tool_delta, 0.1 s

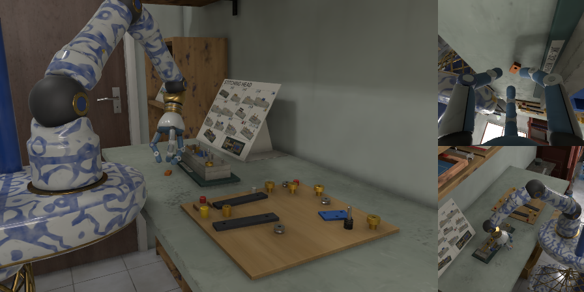R -167 304 1067, -9 89 -45, 97 -2 -24, 35, tips 0 -26 147, 22 13 147, -22 13 147. Base. Camera 351, 0 24 97, 100 1 0

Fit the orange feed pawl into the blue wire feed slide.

R492502495504516514493t500502500i498499500m502499500 B500500500
